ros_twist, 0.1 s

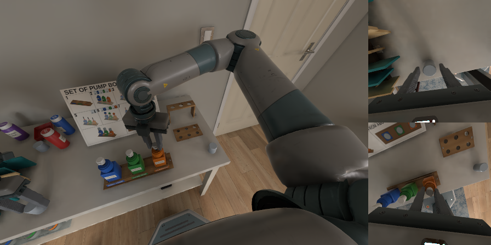R 433 -2 968, 0 -1 -100, -46 -89 0, 31. L 405 477 838, -14 1 -99, -10 -99 0, 66. Base. Camera 153 -23 1386, 64 -22 -74, -32 -95 1

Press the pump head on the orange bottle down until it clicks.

right_twist: {linear: {x: -0.003, y: 0.000, z: 0.051}, angular: {x: 0.00, y: 0.00, z: 0.00}}
right_gripper: {position: 0.031}
left_twist: {linear: {x: -0.003, y: 0.000, z: 0.002}, angular: {x: 0.00, y: 0.00, z: 0.00}}
left_gripper: {position: 0.066}
cmd_vel: {linear: {x: 0.000, y: 0.000}, angular: {z: 0.00}}
